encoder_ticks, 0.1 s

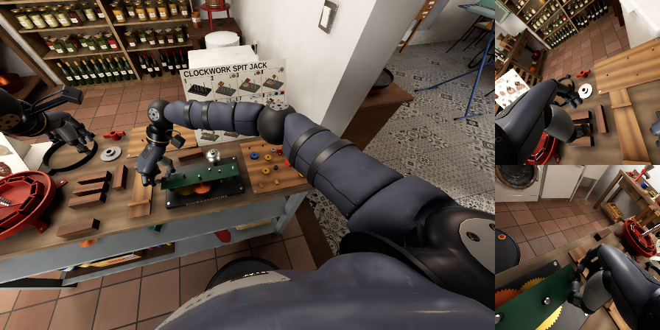R joints 78 -6 -90 56 113 -70 -60, 475 164 908, -8 -7 -99, -45 89 -3, 9, tips 18 30 107, 18 62 108, 6 45 63, -10 43 57, -22 42 51. L joints 87 65 -80 113 58 -81 65, 554 320 1045, 1 0 -100, -96 -29 -1, 37, tips 15 -21 124, 23 -73 125, 6 -73 125, -10 -41 66, -21 -39 59. Torso joints 702. Base. Camera 120 -20 1403, 55 -16 -82, -28 -96 0
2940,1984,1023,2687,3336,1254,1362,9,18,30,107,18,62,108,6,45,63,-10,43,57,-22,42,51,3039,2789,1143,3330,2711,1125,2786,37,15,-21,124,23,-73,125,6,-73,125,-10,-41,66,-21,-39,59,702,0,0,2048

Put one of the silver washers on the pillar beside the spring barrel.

2937,1981,1023,2682,3334,1255,1358,0,18,32,106,19,59,107,6,45,63,-11,43,57,-21,42,52,3039,2790,1143,3329,2711,1126,2786,37,15,-21,124,23,-73,125,6,-73,125,-10,-40,65,-21,-39,59,702,0,0,2048
